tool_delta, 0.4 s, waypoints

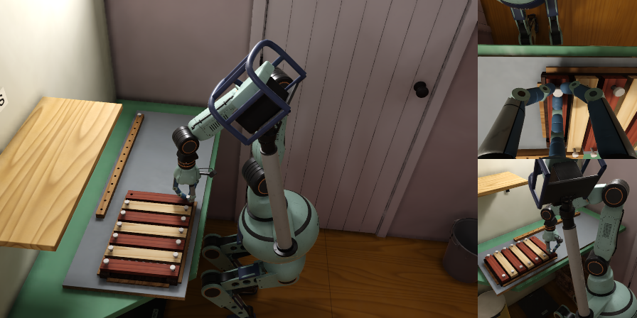R -105 1190 1162, 3 100 -3, -55 -1 -83, 11, tips 0 -12 146, 12 7 146, -12 7 146. Base. Camera 1262, 4 65 76, 100 -6 0

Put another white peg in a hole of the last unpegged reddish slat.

R500501498500500500507t500495500i504502500m496502500 B500500500
